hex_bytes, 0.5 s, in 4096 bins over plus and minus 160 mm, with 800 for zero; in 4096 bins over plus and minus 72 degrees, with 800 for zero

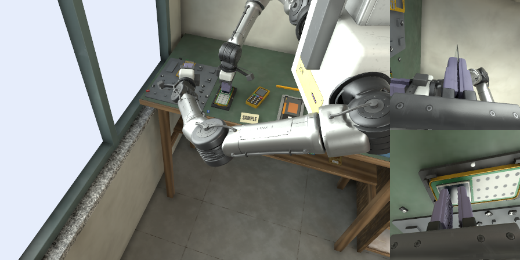R 150 889 1063, 0 100 0, -33 0 -94, 12. L -15 742 1003, 8 -1 100, -1 -100 -1, 1. Base. Camera 1787, 1 74 67, 100 -1 0

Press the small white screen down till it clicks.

7FE7FF887800800800DED800800800800800800FFF800800800
